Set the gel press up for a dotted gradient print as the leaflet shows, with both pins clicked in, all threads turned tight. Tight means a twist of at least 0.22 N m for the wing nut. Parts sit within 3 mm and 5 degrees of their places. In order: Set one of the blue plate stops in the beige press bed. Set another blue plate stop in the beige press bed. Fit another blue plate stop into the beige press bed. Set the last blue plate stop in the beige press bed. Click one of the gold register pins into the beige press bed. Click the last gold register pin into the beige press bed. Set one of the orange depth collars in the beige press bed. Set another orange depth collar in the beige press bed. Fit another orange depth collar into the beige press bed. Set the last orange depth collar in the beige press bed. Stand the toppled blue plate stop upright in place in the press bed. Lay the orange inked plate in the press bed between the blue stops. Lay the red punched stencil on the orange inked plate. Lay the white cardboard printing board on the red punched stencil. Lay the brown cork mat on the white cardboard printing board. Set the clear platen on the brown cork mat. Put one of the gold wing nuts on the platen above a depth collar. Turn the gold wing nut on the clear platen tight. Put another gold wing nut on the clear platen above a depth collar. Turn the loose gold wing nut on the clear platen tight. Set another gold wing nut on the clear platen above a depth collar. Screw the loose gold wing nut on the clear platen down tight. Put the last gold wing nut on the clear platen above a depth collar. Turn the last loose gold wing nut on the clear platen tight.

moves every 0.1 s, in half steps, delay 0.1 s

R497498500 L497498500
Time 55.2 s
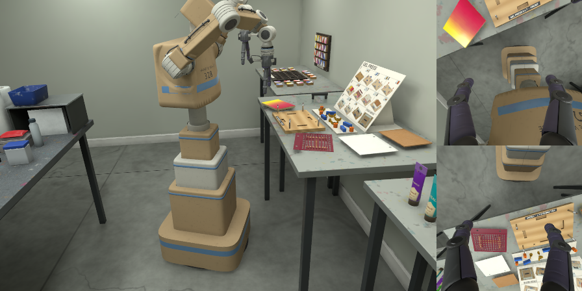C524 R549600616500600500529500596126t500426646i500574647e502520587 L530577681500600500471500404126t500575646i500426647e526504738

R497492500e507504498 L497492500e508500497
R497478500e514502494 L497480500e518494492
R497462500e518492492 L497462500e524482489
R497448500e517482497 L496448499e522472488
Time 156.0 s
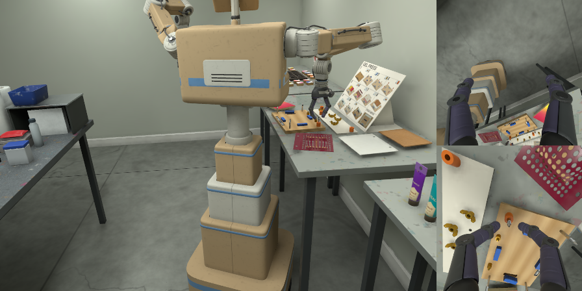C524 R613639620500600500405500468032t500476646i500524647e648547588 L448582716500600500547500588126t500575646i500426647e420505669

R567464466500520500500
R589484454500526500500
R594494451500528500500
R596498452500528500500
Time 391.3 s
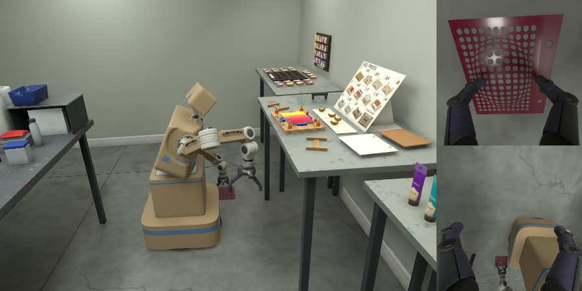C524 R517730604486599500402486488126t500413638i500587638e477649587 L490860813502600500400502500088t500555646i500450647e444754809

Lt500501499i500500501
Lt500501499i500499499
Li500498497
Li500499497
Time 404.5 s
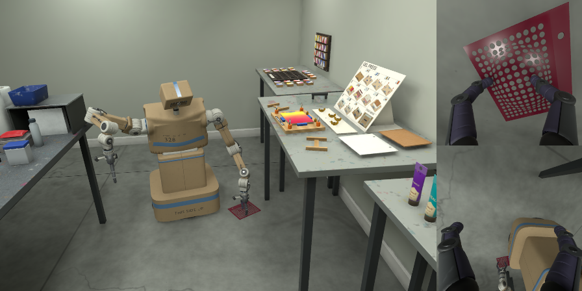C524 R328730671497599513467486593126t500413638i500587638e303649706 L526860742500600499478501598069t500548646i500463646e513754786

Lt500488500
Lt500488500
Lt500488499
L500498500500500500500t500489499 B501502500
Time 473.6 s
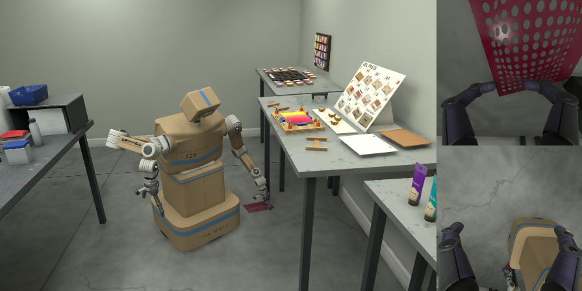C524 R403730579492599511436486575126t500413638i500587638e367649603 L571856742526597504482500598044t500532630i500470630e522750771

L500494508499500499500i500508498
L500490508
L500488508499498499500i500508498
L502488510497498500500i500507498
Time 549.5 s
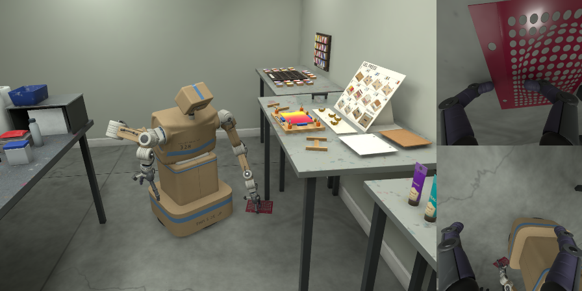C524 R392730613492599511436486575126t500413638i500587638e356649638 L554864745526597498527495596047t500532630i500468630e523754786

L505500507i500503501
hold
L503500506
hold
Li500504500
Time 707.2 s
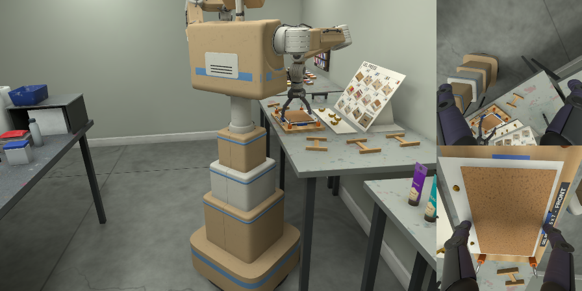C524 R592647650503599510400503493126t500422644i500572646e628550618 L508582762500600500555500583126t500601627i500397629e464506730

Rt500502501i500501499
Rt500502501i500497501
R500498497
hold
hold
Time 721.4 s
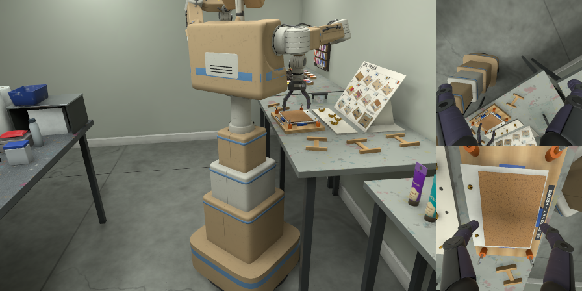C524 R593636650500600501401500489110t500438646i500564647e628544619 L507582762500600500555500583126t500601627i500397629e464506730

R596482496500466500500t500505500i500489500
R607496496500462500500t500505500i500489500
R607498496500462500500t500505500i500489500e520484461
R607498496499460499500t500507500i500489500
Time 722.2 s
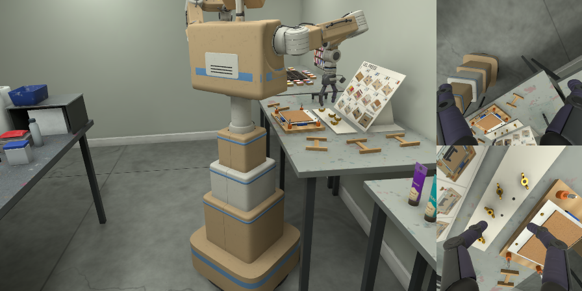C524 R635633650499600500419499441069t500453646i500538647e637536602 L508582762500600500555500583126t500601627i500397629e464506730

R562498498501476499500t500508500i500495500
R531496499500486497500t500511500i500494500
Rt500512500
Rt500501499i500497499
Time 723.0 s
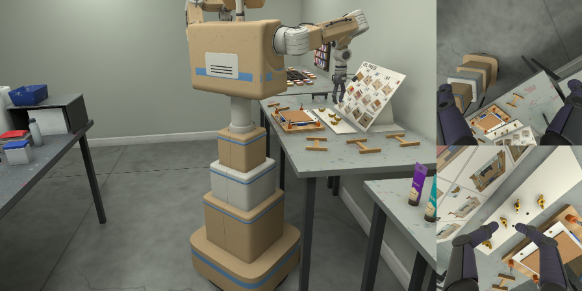C524 R646632650500600500428500430030t500473645i500520645e637536602 L508582762500600500555500583126t500601627i500397629e464506730

B506503508
Rt500495502 B513506517
B521509525
B528513534
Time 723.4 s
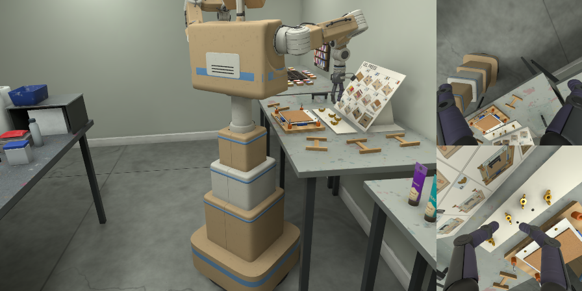C524 R646632657500600500430500428037t500473646i500526646e639536607 L504582764500600500552500585126t500601627i500397629e462506731

R499500501500500500500 B532516540
B536518545
B539519548
R497494497 B541520551
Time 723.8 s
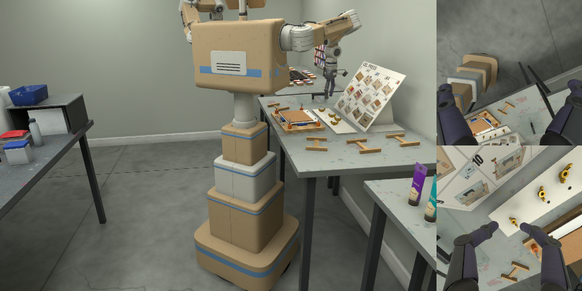C524 R645633687500600500439500421038t500472646i500527646e643536634 L492582777500600500542500591126t500601627i500397629e454506738

B541520551
B539520549
B537518546
B534516542
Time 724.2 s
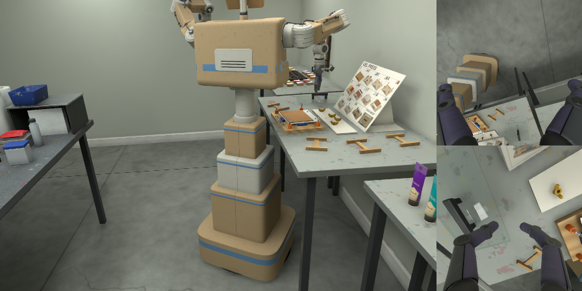C524 R638633722500600500451500413038t500472646i500527646e645536669 L474582789500600500529500596126t500601627i500397629e442506745

B528513534
B521510526
B514507518
B507504509
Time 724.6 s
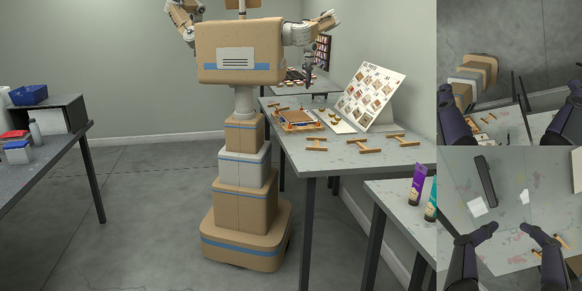C524 R632633744500600500460500409038t500472646i500527646e643536695 L462582796500600500520500598126t500601627i500397629e433506750

hold
hold
hold
hold
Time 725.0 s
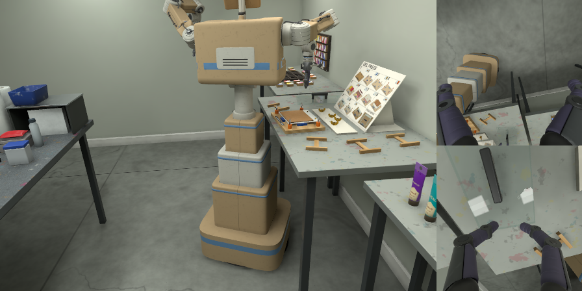C524 R631632746500600500460500408038t500472646i500527646e642536699 L460582796500600500519500598126t500601627i500397629e432506750

hold
hold
hold
R530498497500490500500
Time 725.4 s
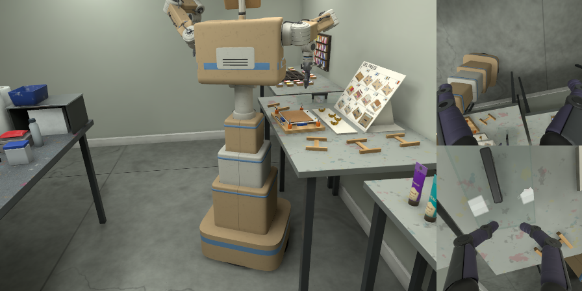C524 R631633746500600500460500408038t500472646i500527646e642536699 L460582797500600500519500598126t500601627i500397629e432506750

R564498499500480500500
R592498498500472500500e515516489
R599502499501468499500e511528494
R573518497500476500500
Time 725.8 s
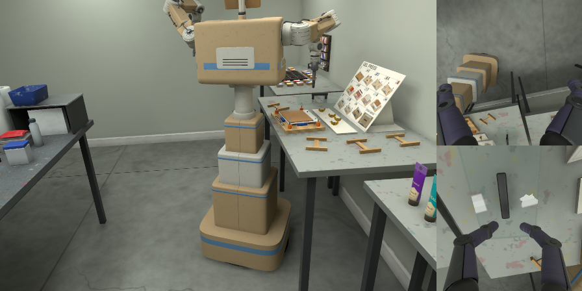C524 R644633746499600500475500403038t500472646i500527646e643537697 L460582797500600500519500598126t500601627i500397629e432506750

R541528497500486500500
R514520497501494499500
R503508497
hold
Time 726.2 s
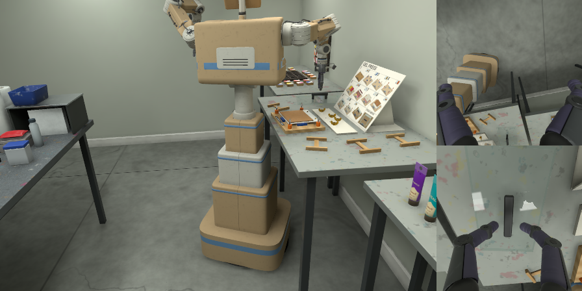C524 R652637747499600500484500401038t500472646i500527646e644542697 L461582797500600500519500598126t500601627i500397629e432506750

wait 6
R498496496
hold
hold
hold
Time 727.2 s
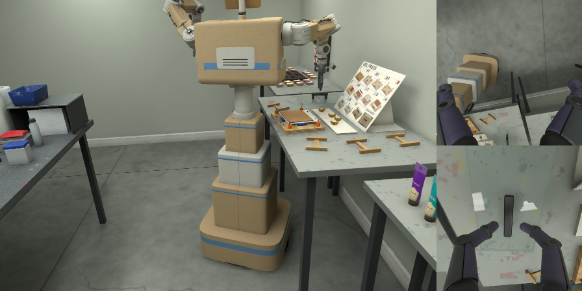C524 R652637747500600500484500401038t500472646i500527646e644542697 L461582796500600500519500598126t500601627i500397629e432506750

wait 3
R499518499
R500538500
R500544500e485546516
R501534499500502500500e486538512
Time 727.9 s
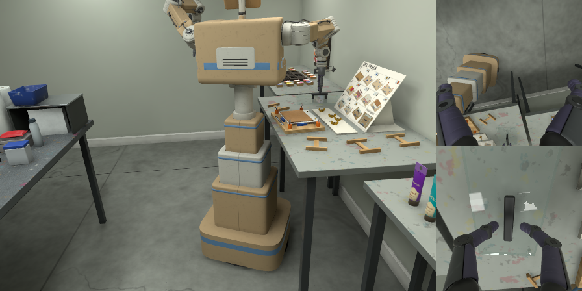C524 R652642747500600500484500401038t500472646i500527646e643545698 L460582796500600500519500598126t500601627i500397629e432506750

R498518496e490522507
hold
hold
hold
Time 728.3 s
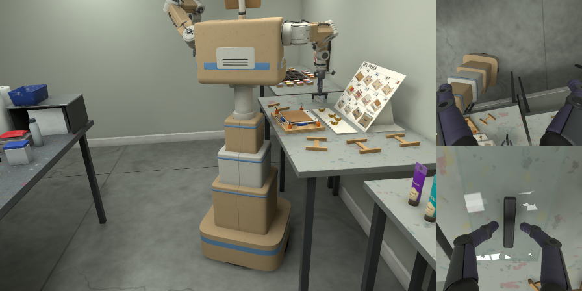C524 R652646747500600500483500401038t500472646i500527646e642550699 L461582796500600500519500598126t500601627i500397629e432506750

R500498497t500505500i500496501
hold
Rt500505500i500496500
Rt500505500i500494500
Rt500505500i500494500
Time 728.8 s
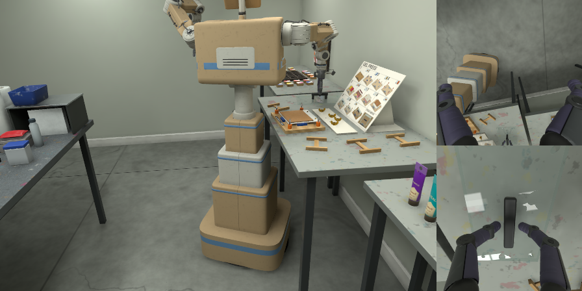C524 R652646747500600500483500401030t500477646i500524647e642550699 L461582796500600500519500598126t500601627i500397629e432506750

Rt500505500
Rt500505500i500495500
Rt500505500i500494500
Rt500500499i500494500
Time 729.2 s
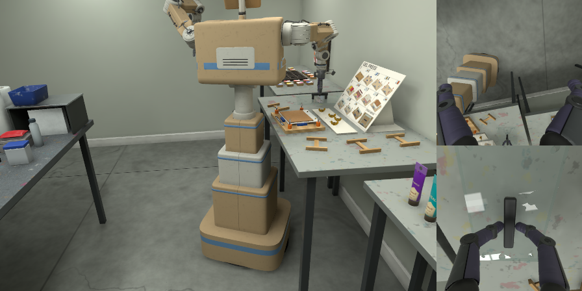C524 R652646747500600500483500401019t500482646i500518647e642550699 L461582796500600500519500598126t500601627i500397629e432506750

Rt500509497i500487495
Rt500526486i500464478
Rt500540473i500449456
Rt500543468i500446449
hold
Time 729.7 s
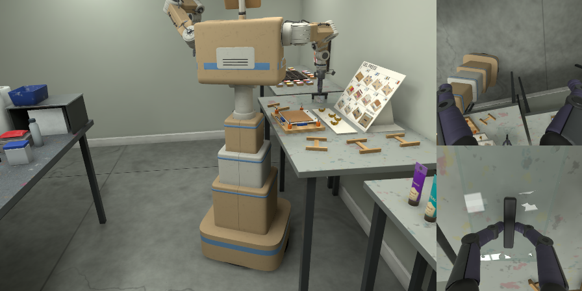C524 R652646747500600500483500401013t500485645i500515646e642550699 L461582796500600500519500598126t500601627i500397629e432506750

hold
Rt500541470
hold
R500492494
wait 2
R499492499
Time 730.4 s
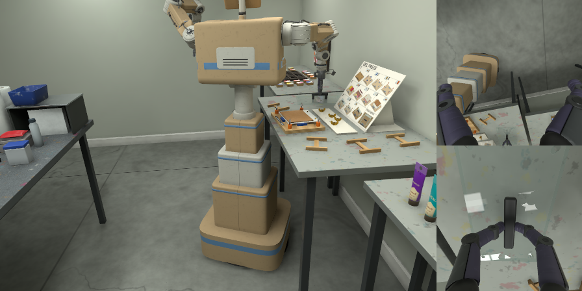C524 R653646747500600500483500401012t500486645i500515646e642550699 L461582796500600500519500598126t500601627i500397629e432506750

hold
R497488497
R498466496
R500438497
R497408497
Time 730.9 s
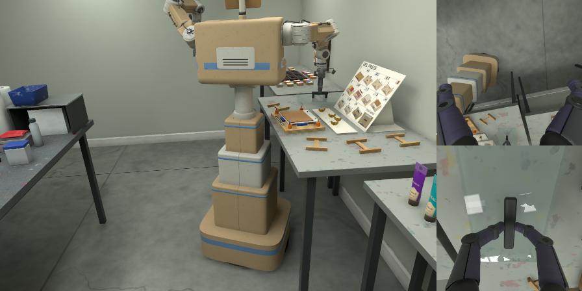C524 R653643747500600500483500401012t500486645i500515646e643548699 L461582797500600500519500598126t500601627i500397629e432506750

R491390495500502500500
R465400484500512500500
R438422473500526500500
R417456466499534501500e509470481
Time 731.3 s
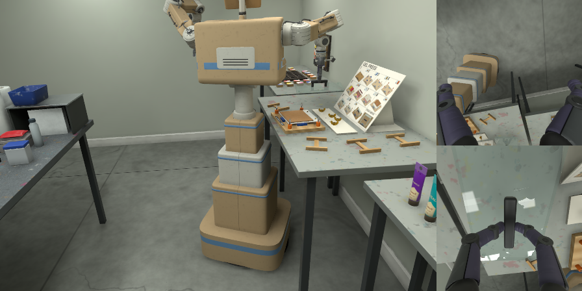C524 R648624745500600501477501403012t500486645i500515646e646536694 L461582796500600500519500598126t500601627i500397629e432506750

R408480464499538501500e501480493
R402494461499540501500e493486505
R402494464499542501500e492492509
R401496463499542501500e481486518
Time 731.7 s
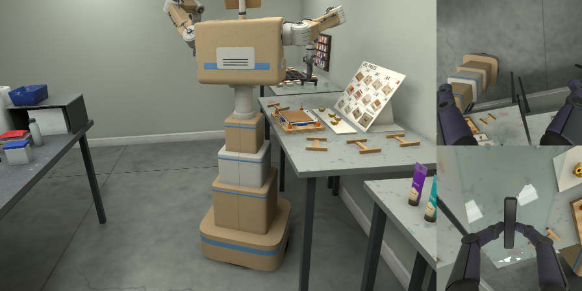C524 R630621739500600501452501412012t500486645i500515646e648532691 L461582796500600500519500598126t500601627i500397629e432506750

R402496461499540501500e477488522
R404494463499540501500e473490527
R405492464500540503500e470498529
R421494468499534501500e470502529
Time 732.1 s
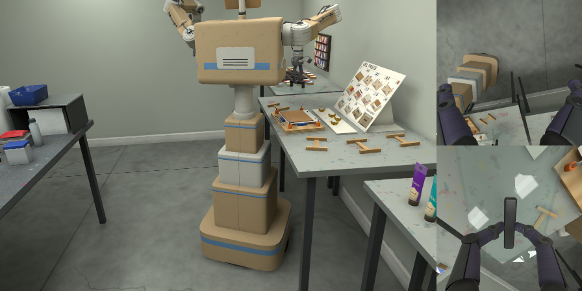C524 R610621731500600501429501430012t500486645i500515646e644530695 L461582796500600500519500598126t500601627i500397629e432506750

R441494475499526501500e475502524
R467494486e484502515
Re496500504
hold
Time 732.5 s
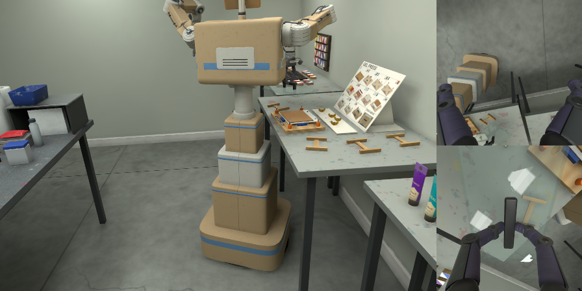C524 R599621728500600500419500441012t500486645i500515646e639530699 L460582797500600500519500598126t500601627i500397629e432506750

R501494496
R501494496500502500500 B500500499
B496500492
B488501480
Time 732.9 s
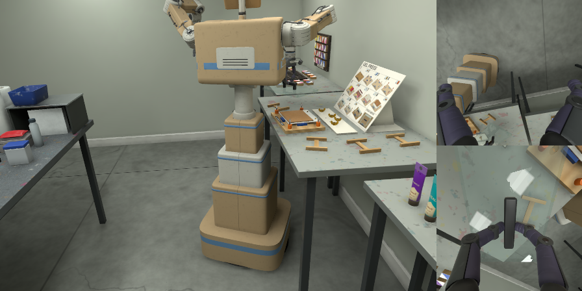C524 R600621727500600500419500442012t500486645i500515646e639530699 L461582797500600500519500598126t500601627i500397629e432506751

R500492494 B479503465
B471504451
B465505439
B460505429
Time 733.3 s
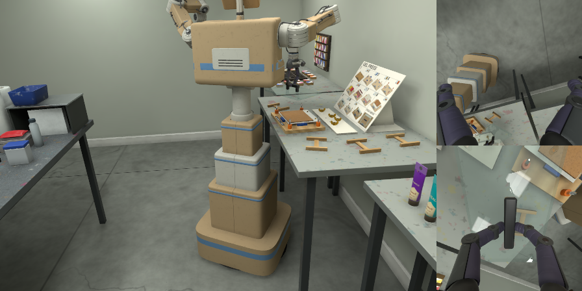C524 R601621710500600500413500451012t500486645i500515646e638530682 L471582795500600500530500595126t500601627i500397629e436506752

B457506424
B456506423
B457506426
B460506431
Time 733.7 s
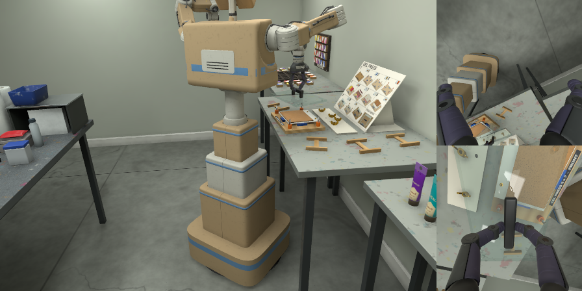C524 R600621678500600500404500471012t500486645i500515646e630530643 L490582788500600500549500587126t500601627i500397629e447506754

B464505438
B471504450
B479502464
B489501480
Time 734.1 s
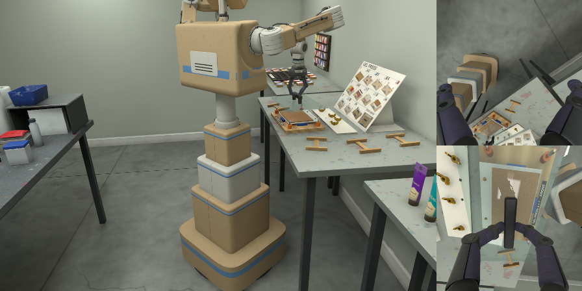C524 R593621653500600500401500487012t500486645i500515646e616530612 L503582780500600500563500578126t500601627i500397629e457506753

hold
hold
hold
hold
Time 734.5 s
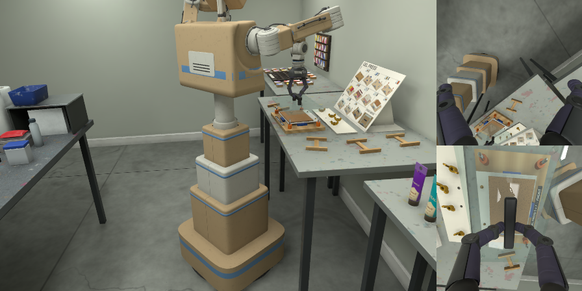C524 R593622651500600500401500490012t500486645i500515646e613530606 L506582779500600500565501576126t500601627i500397629e459506753

hold
Rt500540471i500446448
hold
hold
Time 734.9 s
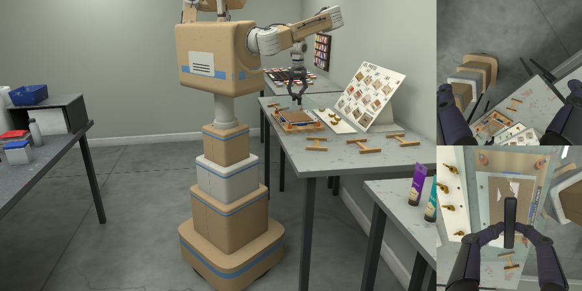C524 R592621650500600500401500489012t500486645i500515646e613530606 L505582779500600500565500576126t500601627i500397629e458506753

R499506499500504500500
R499516499500508500500
R499520499
R499516499
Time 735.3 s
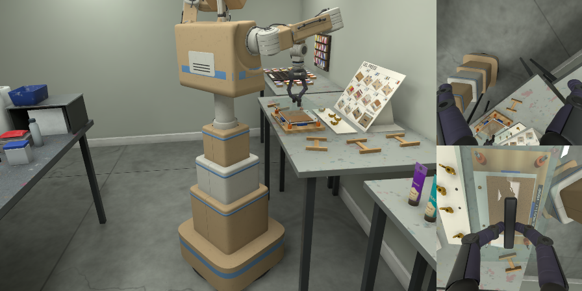C524 R592624651500600500400500493012t500486645i500515646e613532607 L505582779500600500565500576126t500601627i500397629e458506753

hold
R500498497
hold
hold
hold
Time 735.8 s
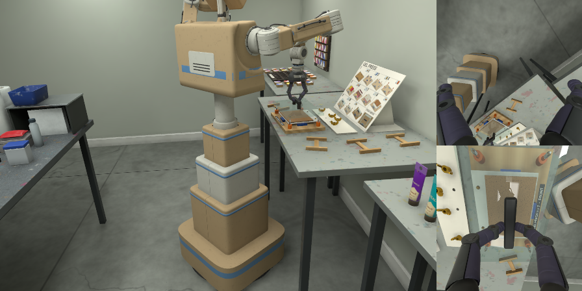C524 R592627651500600500400500493012t500486645i500515646e614534608 L505582779500600500565500576126t500601627i500397629e458506753

hold
hold
R500494497
hold
hold
R499494499
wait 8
